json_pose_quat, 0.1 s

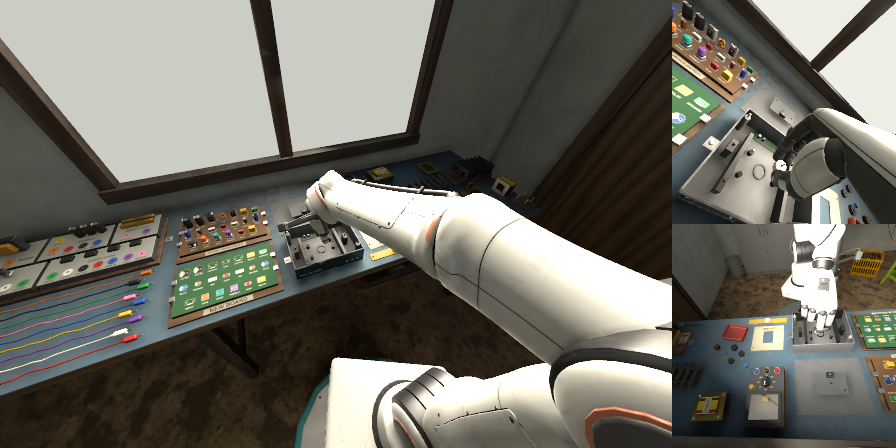R 494 239 73, 6 -10 -99, 93 38 1, 14, tips 22 48 177, 34 82 178, 9 85 178, -14 61 80, -31 60 72. Base. Head 4 45. Camera 21 163 606, 70 5 -71, 8 -100 0
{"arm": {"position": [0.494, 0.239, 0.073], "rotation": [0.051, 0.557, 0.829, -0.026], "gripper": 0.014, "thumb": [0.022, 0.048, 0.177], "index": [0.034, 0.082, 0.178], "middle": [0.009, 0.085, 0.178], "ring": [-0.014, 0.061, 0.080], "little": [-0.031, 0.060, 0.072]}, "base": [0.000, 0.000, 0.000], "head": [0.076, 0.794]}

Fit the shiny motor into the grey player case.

{"arm": {"position": [0.485, 0.248, 0.051], "rotation": [0.046, 0.539, 0.841, -0.025], "gripper": 0.000, "thumb": [0.023, 0.060, 0.173], "index": [0.033, 0.076, 0.176], "middle": [0.009, 0.078, 0.175], "ring": [-0.015, 0.061, 0.079]}, "head": [0.077, 0.794]}
